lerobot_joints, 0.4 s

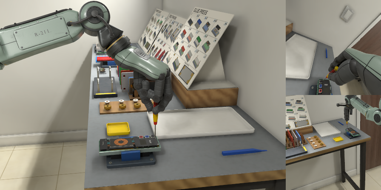R joints 15 11 94 -22 -69 35, 633 -208 135, 9 -4 -100, 66 -75 9, 1, tips 21 45 148, 31 67 151, 8 63 149, -14 51 69. Torso joints 824. Base. Camera 245 -787 425, 49 80 -35, 85 -52 0
{"j1.pos": 15.2, "j2.pos": 11.1, "j3.pos": 94.3, "j4.pos": -21.6, "j5.pos": -69.2, "j6.pos": 35.3, "grip.pos": 1, "thumb_x.pos": 21.4, "thumb_y.pos": 44.9, "thumb_z.pos": 148.4, "index_x.pos": 31.0, "index_y.pos": 66.8, "index_z.pos": 150.6, "middle_x.pos": 7.5, "middle_y.pos": 62.5, "middle_z.pos": 149.3, "ring_x.pos": -13.6, "ring_y.pos": 51.0, "ring_z.pos": 69.2, "t1.pos": 824.2, "forward.pos": 0.0, "left.pos": 0.0, "turn_left.pos": 0.0}

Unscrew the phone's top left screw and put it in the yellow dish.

{"j1.pos": 24.2, "j2.pos": 10.2, "j3.pos": 95.3, "j4.pos": 3.3, "j5.pos": -63.8, "j6.pos": -1.3, "grip.pos": 0, "thumb_x.pos": 22.3, "thumb_y.pos": 50.8, "thumb_z.pos": 146.8, "index_x.pos": 29.9, "index_y.pos": 60.8, "index_z.pos": 148.6, "middle_x.pos": 7.7, "middle_y.pos": 63.0, "middle_z.pos": 149.6, "ring_x.pos": -13.5, "ring_y.pos": 51.1, "ring_z.pos": 69.1, "t1.pos": 824.1, "forward.pos": -0.1, "left.pos": 0.0, "turn_left.pos": 0.0}
